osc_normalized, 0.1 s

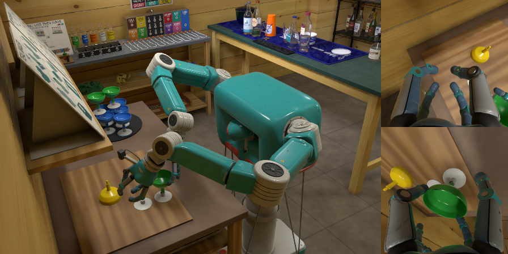R 482 38 102, 45 9 -89, -19 98 0, 77, tips 0 -48 123, 76 0 121, 0 43 123, -78 0 121. L 635 153 183, 56 -30 -77, 14 -88 45, 36, tips 0 25 123, 25 0 123, 0 -25 123, -25 0 123. Base. Camera 802 993 871, -37 -79 -49, -89 45 -5

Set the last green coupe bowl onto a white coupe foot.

[0.000, 0.000, -0.003, 0.000, 0.000, 0.000, -0.25, 0.000, -0.017, 0.000, 0.000, 0.000, 0.000, 0.000, 0.021, 0.000, 0.000, 0.000, 0.000, 0.000, 0.000, 0.000, 0.000, 0.000, 0.000, 0.43, 0.000, 0.000, 0.000, 0.000, 0.000, 0.000, 0.000, 0.000, 0.000, 0.000, 0.000, 0.000, 0.000, 0.000, 0.000]
